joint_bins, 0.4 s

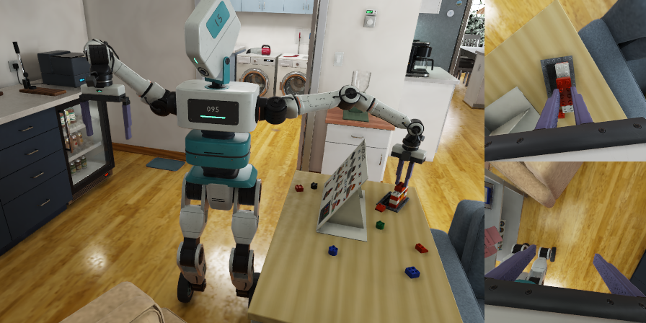R joints -21 135 40 97 -48 94 -147, 407 -304 393, 0 0 -100, 0 -100 0, 128. L joints 58 113 -110 44 -43 68 -114, -11 817 106, 0 0 -100, 55 84 0, 25. Torso joints 349. Base. Camera 1455 296 812, -90 -12 -41, -15 99 3

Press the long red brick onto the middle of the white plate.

128 128 128 128 128 128 128 255 125 130 132 130 127 129 129 0 128 128 128 128
